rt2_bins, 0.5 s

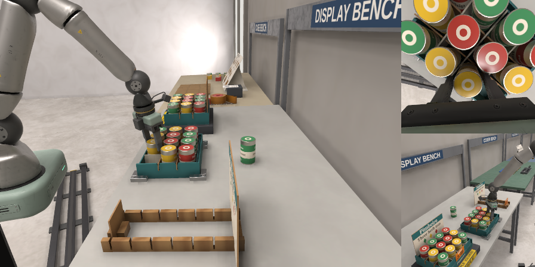R 473 42 79, 12 6 -99, 50 -86 0, 59. Base. Camera 467 -835 449, 18 91 -36, 98 -21 -5

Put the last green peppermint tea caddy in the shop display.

0 138 126 181 128 128 128 119 128 128 128
